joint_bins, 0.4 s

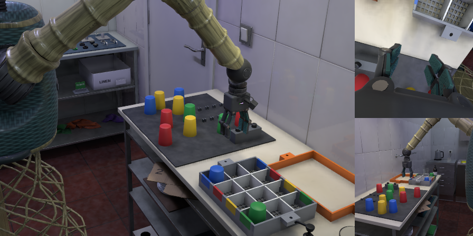R joints 131 12 11 94 -26 -41 96, 805 -237 124, 0 0 -100, -98 -21 0, 67. Torso joints 689. Base. Camera 227 -1512 841, 25 87 -44, 96 -27 1

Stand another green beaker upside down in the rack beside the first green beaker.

120 104 142 113 138 122 144 152 128 128 128 128
